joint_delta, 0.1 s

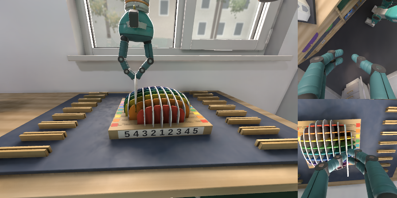R joints 108 59 -68 104 96 -90 -4, 499 -107 161, 2 7 -100, 27 96 7, 0, tips 0 -9 145, 12 7 146, -12 7 146. L joints 126 143 -80 130 -68 104 -138, 244 477 259, 5 2 -100, -90 -44 -6, 20, tips 0 19 145, 12 -18 147, -12 -18 147. Torso joints 398. Base. Head -21 21. Camera 185 -33 204, 87 -33 -36, -35 -94 0

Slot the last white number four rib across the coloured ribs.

R488498496503488510501501t500507496i500494497m500494497 L500500500500500500500501t500500500i500500500m500500500 B500500500 E500500
